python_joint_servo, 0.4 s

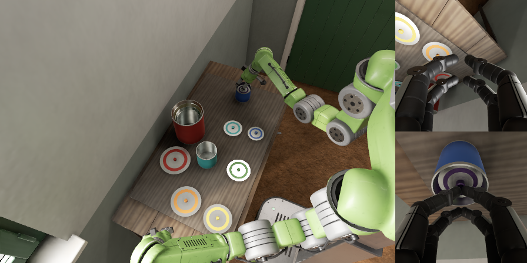R joints 32 -5 63 49 42 -105 -79, 556 -450 108, 37 -6 -93, 15 99 0, 0, tips 18 -7 147, 18 9 147, -18 5 146, -18 -5 145. L joints 38 7 79 33 141 152 -49, 520 420 244, 25 -28 -93, 75 67 0, 8, tips 18 12 146, 18 -12 147, -18 -11 146, -18 11 146. Torso joints 776. Base. Camera 281 491 1167, 29 -46 -84, -90 -44 -6
right.servo_j([0.560, -0.082, 1.094, 0.857, 0.727, -1.831, -1.382])
right.gripper.move(0.000)
right.move_thumb(0.018, -0.007, 0.147)
right.move_index(0.018, 0.009, 0.147)
right.move_middle(-0.018, 0.005, 0.146)
right.move_ring(-0.018, -0.005, 0.145)
left.servo_j([0.660, 0.115, 1.375, 0.568, 2.454, 2.654, -0.852])
left.gripper.move(0.008)
left.move_thumb(0.018, 0.012, 0.146)
left.move_index(0.018, -0.012, 0.147)
left.move_middle(-0.018, -0.011, 0.146)
left.move_ring(-0.018, 0.011, 0.146)
torso.move(0.776)
base.move(0.000, 0.000, 0.000)

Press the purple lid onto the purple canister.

right.servo_j([0.559, -0.085, 1.100, 0.859, 0.729, -1.838, -1.377])
right.gripper.move(0.009)
right.move_thumb(0.018, -0.013, 0.147)
right.move_index(0.018, 0.013, 0.147)
right.move_middle(-0.018, 0.012, 0.147)
right.move_ring(-0.018, -0.012, 0.146)
left.servo_j([0.661, 0.114, 1.378, 0.568, 2.453, 2.655, -0.853])
left.move_thumb(0.018, 0.012, 0.147)
left.move_middle(-0.018, -0.012, 0.146)
left.move_ring(-0.018, 0.012, 0.146)
